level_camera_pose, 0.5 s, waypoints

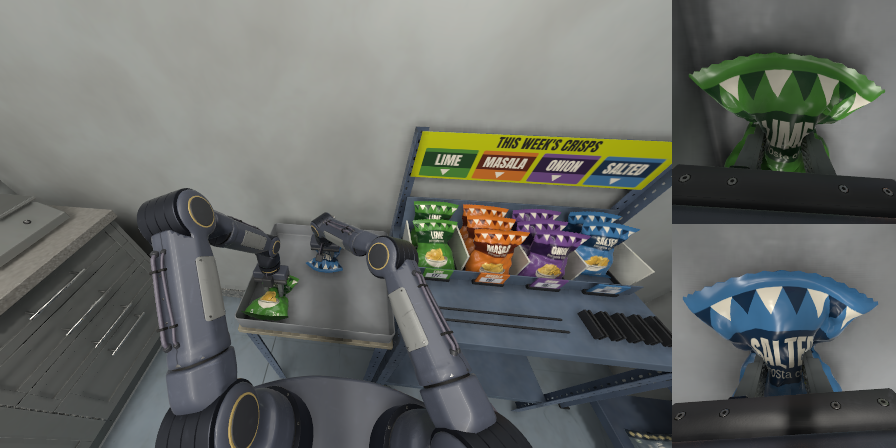R -39 756 585, 2 98 19, -99 0 10, 34. L -223 756 411, -2 98 -19, 99 0 -11, 36. Base. Camera 1544, 0 70 71, 100 0 0
R490689396502598519401500510034 L444689353498598481599500489036 B500500500

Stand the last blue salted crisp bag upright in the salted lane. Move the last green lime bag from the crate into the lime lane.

R490672396502598519401500510029 L444675352498598481599500489029
